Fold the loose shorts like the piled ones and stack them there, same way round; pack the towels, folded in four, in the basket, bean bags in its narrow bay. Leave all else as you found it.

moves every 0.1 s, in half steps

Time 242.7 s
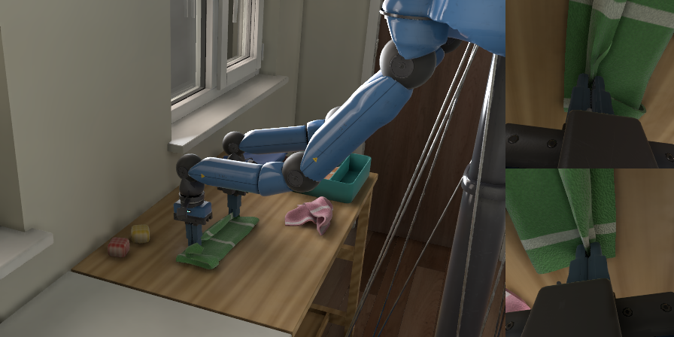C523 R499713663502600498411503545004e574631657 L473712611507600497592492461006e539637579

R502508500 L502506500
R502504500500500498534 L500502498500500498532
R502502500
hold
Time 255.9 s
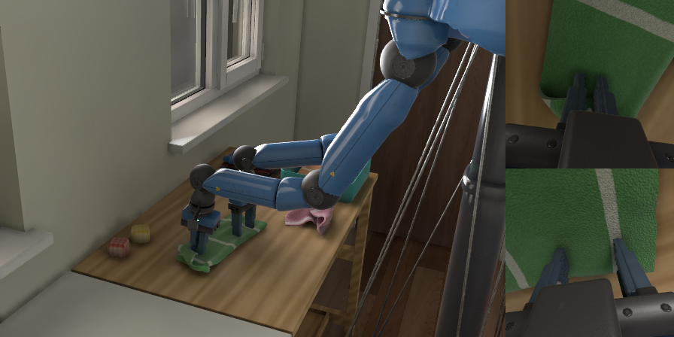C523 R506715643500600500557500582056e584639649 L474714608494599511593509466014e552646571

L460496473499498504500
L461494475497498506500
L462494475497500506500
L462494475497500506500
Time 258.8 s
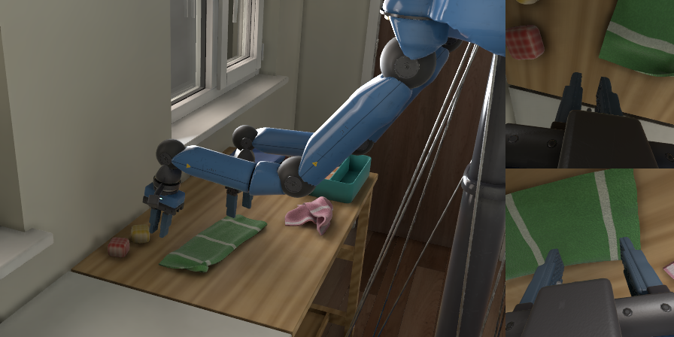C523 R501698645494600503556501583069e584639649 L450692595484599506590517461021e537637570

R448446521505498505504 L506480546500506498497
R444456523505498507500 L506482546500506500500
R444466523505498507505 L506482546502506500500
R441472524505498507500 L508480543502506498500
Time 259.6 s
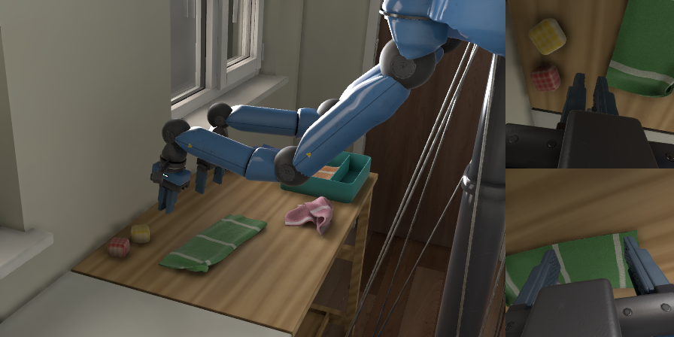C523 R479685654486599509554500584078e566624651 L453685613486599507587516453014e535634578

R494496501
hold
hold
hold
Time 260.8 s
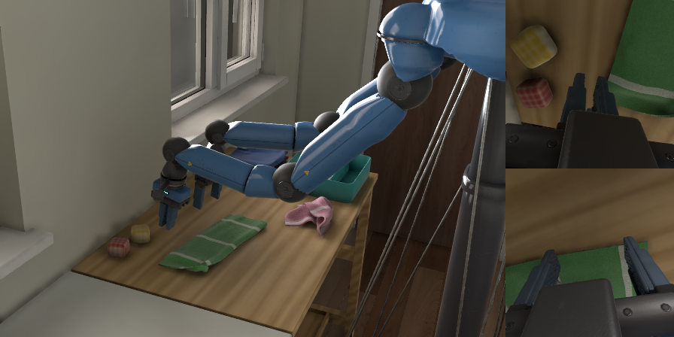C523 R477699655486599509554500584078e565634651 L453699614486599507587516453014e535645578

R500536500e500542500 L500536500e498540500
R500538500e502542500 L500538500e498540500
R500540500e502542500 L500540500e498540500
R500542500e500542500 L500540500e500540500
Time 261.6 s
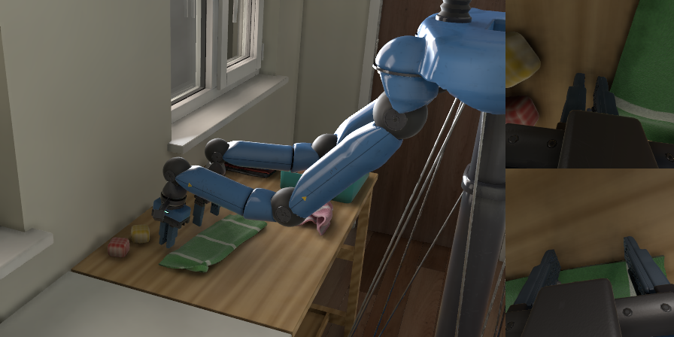C523 R477712655486599509554500584078e566651651 L453712614486599507587516454014e534661578

hold
R502502500
hold
R500502500 L500502500
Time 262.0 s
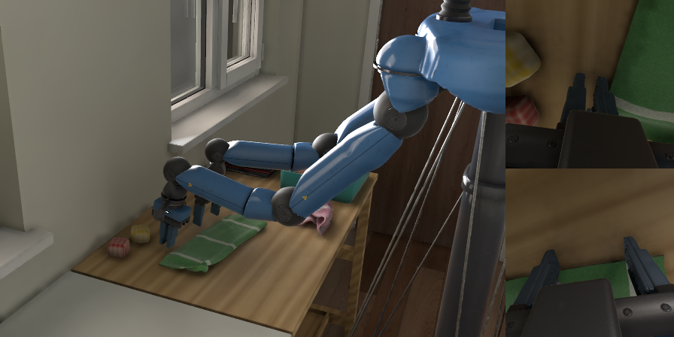C523 R477712655486599509554500584078e565650651 L453712614486599507587516454014e535661578

R500504498 L500506498500500498500
R500508498502498502500 L500510498
R500512498 L500512500
R500514500 L502512500
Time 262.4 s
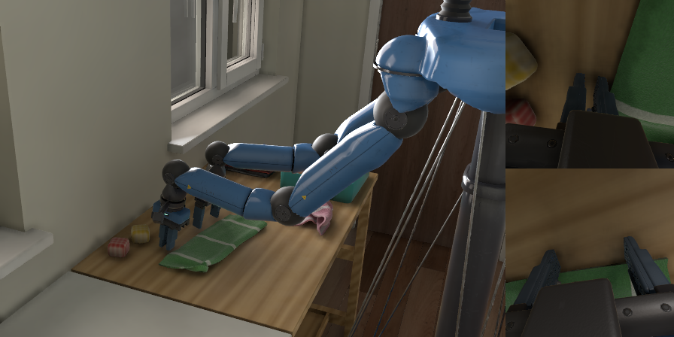C523 R477715655485598510553500585078e566651651 L453714614487599507587515453014e534661578

R500510500 L502512500
R500508500 L500510500
R502506498 L500506500
R502504498 L500504500
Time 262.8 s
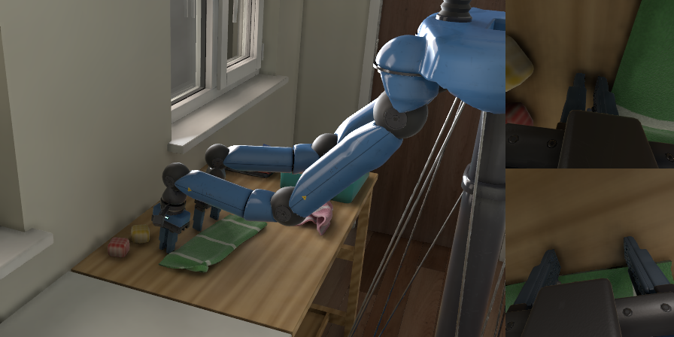C523 R477716654485598510553500585078e565650651 L453716614487599507587515453014e534661578

R500502500
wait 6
R500502500 L500502500
hold
hold
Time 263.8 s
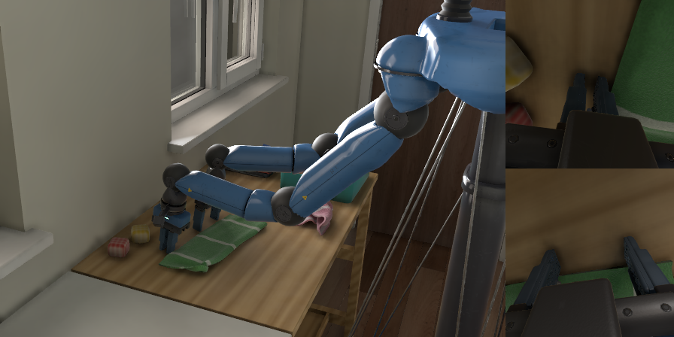C523 R477717654485598509553500585078e565650651 L453717613487599507587515453014e534661578

R502504500 L502502498
R506504497 L506502497
R509502495 L509502495
R513502492 L513502492
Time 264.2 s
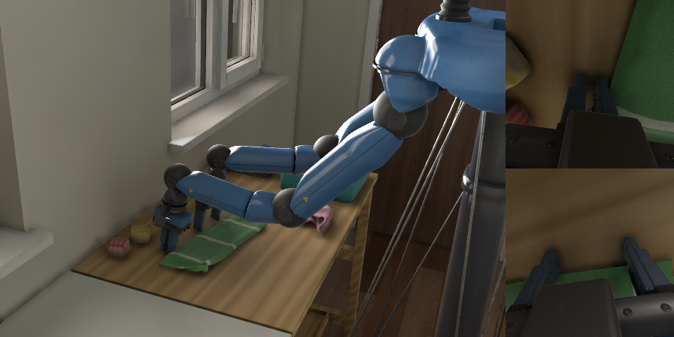C523 R478717654485598510553500585078e567652651 L454717613486599507587516453013e535662578

R515502490 L515500492
R515502490500500498500 L515500492
R515502492 L513500492
R513502492 L513500492
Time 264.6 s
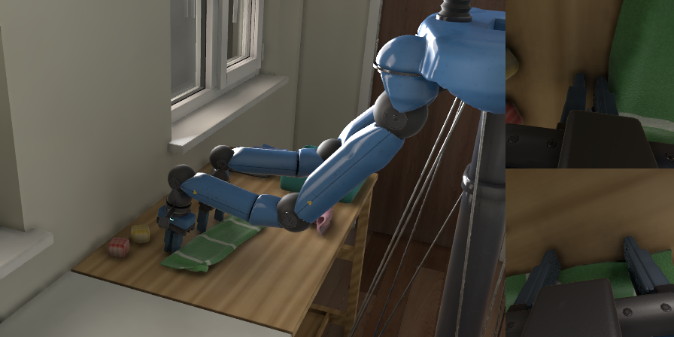C523 R481717652485598509553500585078e569654650 L457717611487599507587515453013e538664576

R513502492500500500500 L513500492
R513502492 L513500492
R513502492 L513500492
R513502490 L511500493
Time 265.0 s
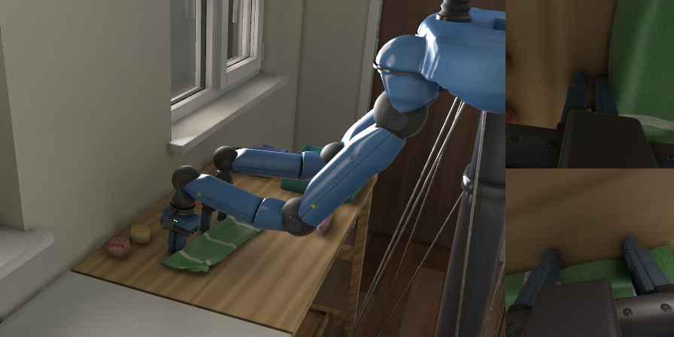C523 R483717651485598509553500585078e572657649 L459717610487599507587515453013e541666575

R511502493 L509500495
R509502495 L507500495
hold
R504502498
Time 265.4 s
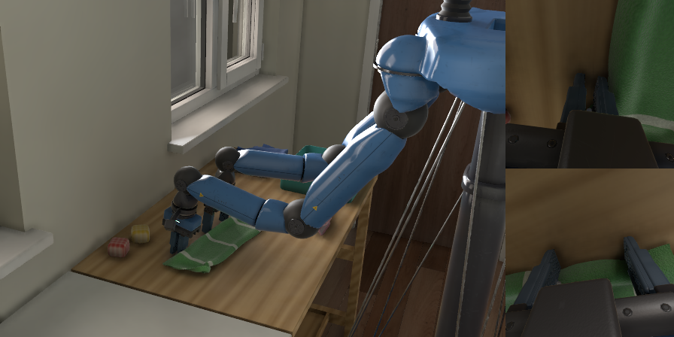C523 R485717650485598509553500585078e573658649 L461717609487599507587515453014e542667574

hold
hold
R494500503 L494498503
R487498508 L487496506
R481494512 L481494508
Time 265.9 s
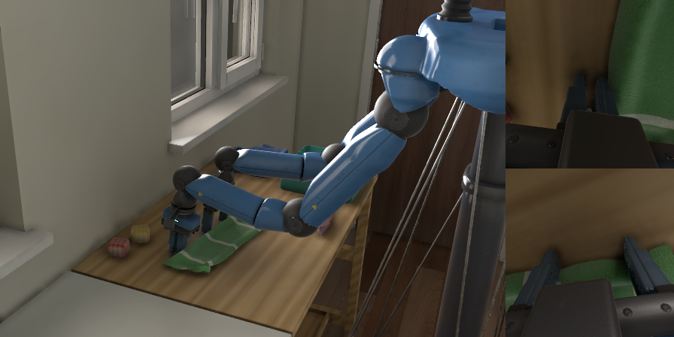C523 R484717650485599509553500585078e572657649 L460716609487599507587515454014e541666575

R481490512500500500497 L479490509500502502508
R487484510 L485484506
R493476505500500500492 L490476503500500500514
R496472502 L492470499
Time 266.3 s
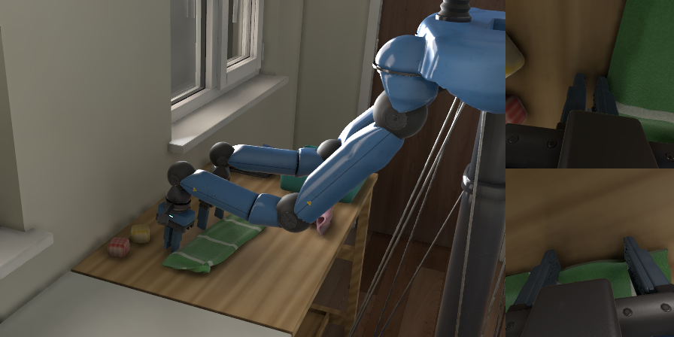C523 R481714653486599509553500585078e569654650 L456714611486599507587516453014e538664576

R496468501 L494470497500500500512
R498470500 L496474499
R500478500 L498478498
R500488500
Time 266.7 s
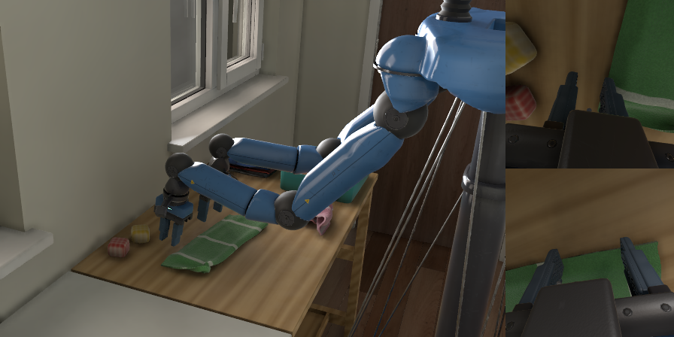C523 R480708653486599509553500585070e568654650 L455708611486599507587515453030e536663576

L500496500
hold
hold
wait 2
R502500504 L499498496500492500500
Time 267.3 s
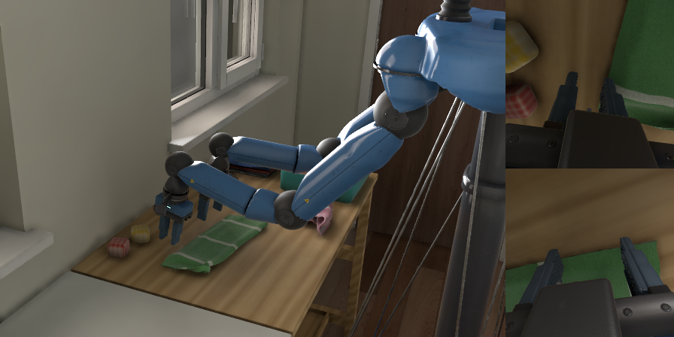C523 R480707653486599509553500585070e568654650 L455707610486599507587515453030e536663576

R507500507498500500495 L499496492502484498504
R509500511496500499500 L498496486503476496500
R511498511496500497492 L498496484503470494506
R514500512 L498498484503466492500
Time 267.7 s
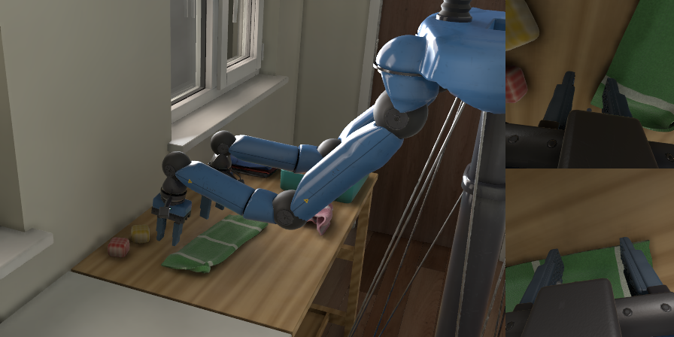C523 R482707655487599507553501585063e569655652 L454706608489599507595513472036e535662576

R514500512498500498490 L498498484503466494500
R514500512496500497500 L500498484503466494500
R513500510496500497500 L500498486503468494505
R511500511498500496500 L498498486503468494500
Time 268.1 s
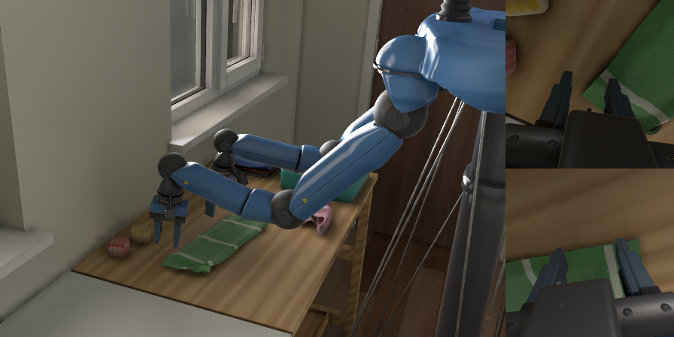C523 R485707658489599504553502585059e571656653 L454706604492599507600508498041e533661574

R511500511498500496495 L498498486503466494500
R513500510496500497500 L500498486501466494500
R513500510496500499497 L500500486501466494500
R513500510496500499500 L502500486501466494500
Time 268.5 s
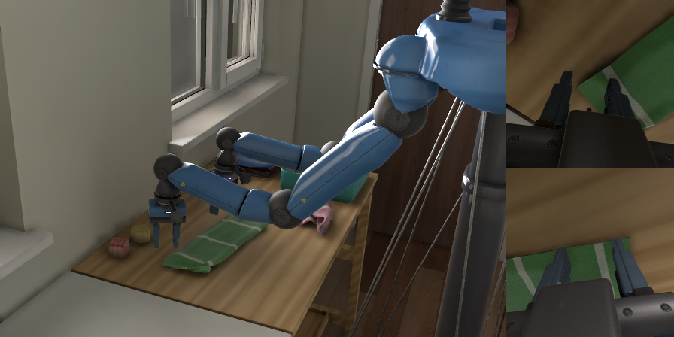C523 R488707660491600501553504584051e572657655 L454706601495600507597503524041e532661573

R513500510496500497500 L502500486499466494500
R511500511 L502502486499466494500
R511500509498498498496 L502504486499468496500
R511502509498498496500 L502504484498468496500
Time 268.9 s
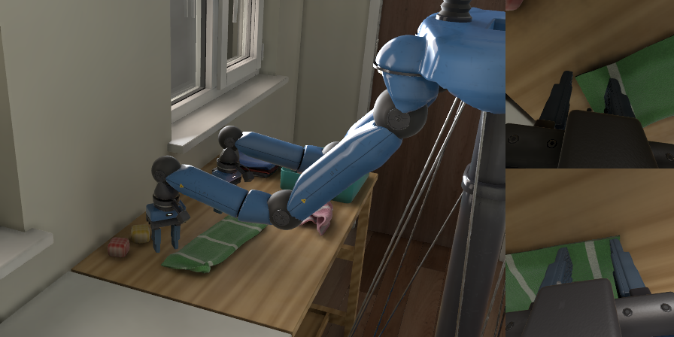C523 R490707662493600499553505585047e574659657 L454706598497600506589500545041e532661572

R513506508 L502504486497466494500
R513508508500500498500 L502504488499466494500
R513508508500500498497 L503506490499466496500
R511510509498498498500 L503506492499466496500
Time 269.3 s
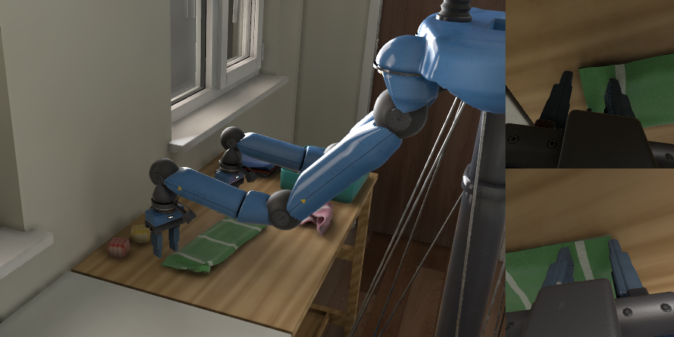C523 R493709664495600498553504585044e575660658 L455708595500600504572497569041e531660571

R511510509498498498500 L501508494499466496500
R513512506498500496500 L502512498499466496500
R513512506 L502516500499468496500
R511510505500498498500 L500516500500474498500
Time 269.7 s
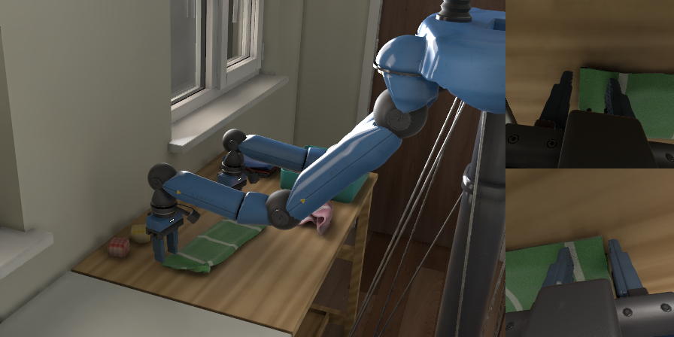C523 R496712666497600496552505585044e576661659 L455711595502600504552496585041e531660571

R506506503500498498497 L500514498500482500500
L500508498500490500500
hold
R500500500
hold
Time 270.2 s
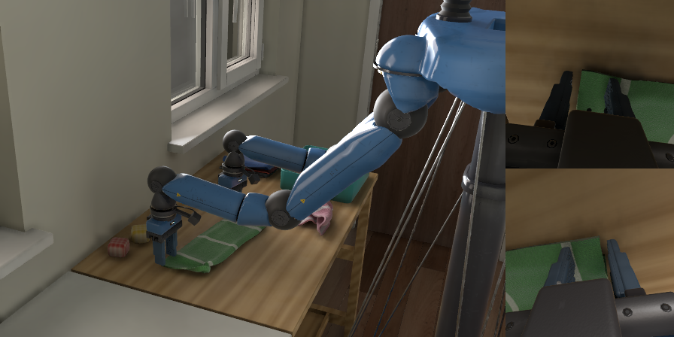C523 R496713666498600496552504586041e577661659 L455713594502600504547496588041e531660571

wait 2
R500504500 L500504502
R500510502 L500508502
R498512502 L500510502
R498512502 L500512502
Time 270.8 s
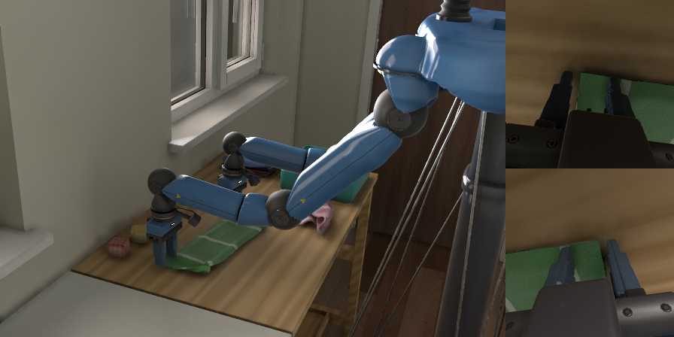C523 R496715666498600496552504586041e577661659 L455714595502600504547496588041e531660571

R498510500 L500510502
R500508500 L502508502
R500504500 L502506502
R500504500 L500504500
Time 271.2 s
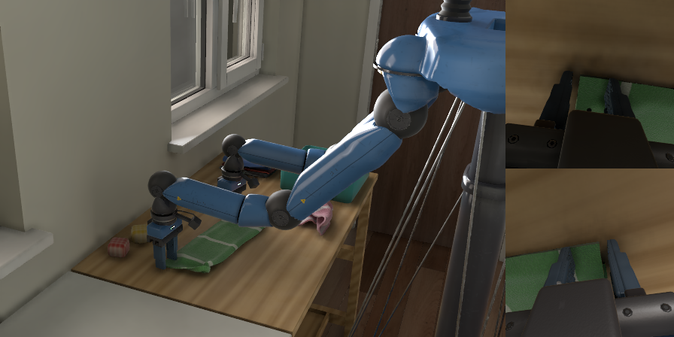C523 R496716666498600496552505586041e576661659 L455716595502600504547496588041e531660571

L500502500
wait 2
L500502500
R500504500 L500504500
hold
R502506500 L500504500
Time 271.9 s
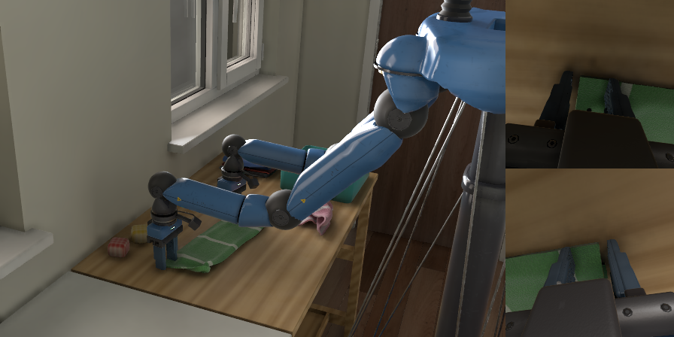C523 R496716666497600496552505586041e576661659 L455716595502600504547496588041e531660571

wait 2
R500506500500500500492 L500504500500500500493
L500504502
R499504496502500500484 L502504504498500500485
R497504494 L503504508
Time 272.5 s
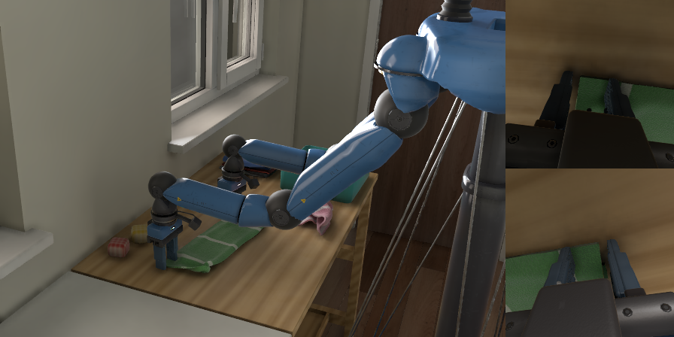C523 R495716666497600496552505586041e576661659 L455716595502600504547496588038e531660571

R495504493500500498476 L503504510500500500479
R495504493 L503502508
R497504492502500500491 L505504505500500500491
R495504491 L505506507
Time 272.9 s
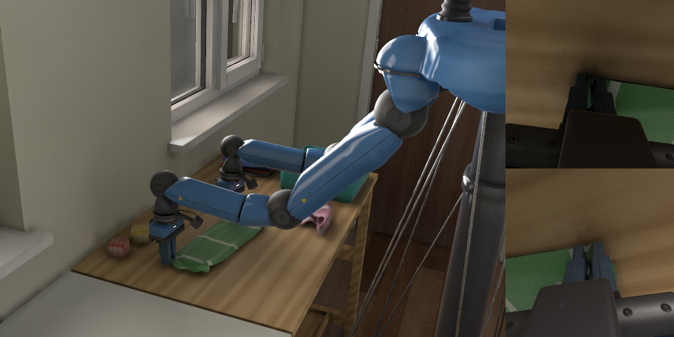C523 R494716664497600496552505585008e575660658 L456716598502600504547495588007e532660572

R497506492 L505508507498500500495
R497506492500500498495 L505508507
R495506493 L505506507
hold
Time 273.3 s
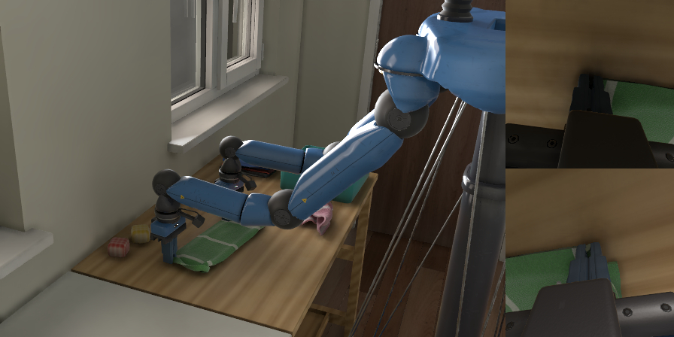C523 R494716663497600496552505585005e574659658 L457716599502600504547496588004e532661573

L502508504
L500508502
hold
hold
R500500498501500504500 L502502502504500501500
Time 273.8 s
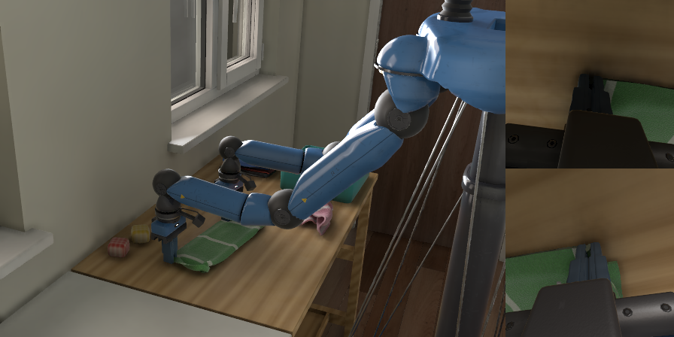C523 R493716663497600496552505585005e574659658 L457717599502600503547496588004e532661573

R500494498501500510500 L502494500509500505500
R502484498502500514500 L502484498513500508500
R506474497502500518500 L504476498515500510500
R508470497503500520500 L508470497516502512500
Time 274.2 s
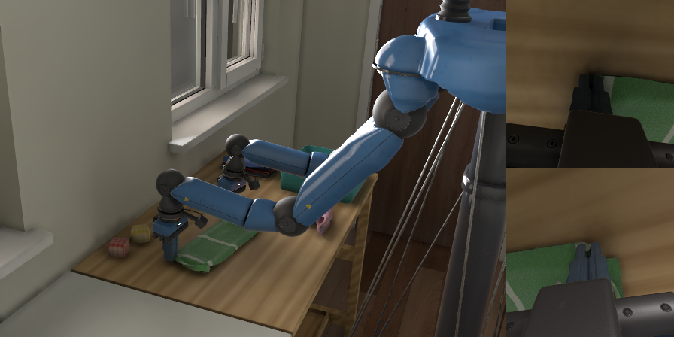C523 R494713662487599497551509586005e580664657 L458714599496599512547491588004e536665570

R507470495503498520500 L510470497518502512500
R507470495502498518500 L509470495516500512500
R509472493504500518500 L509472493514500512500
R513470490506500517500 L513470492512502513500
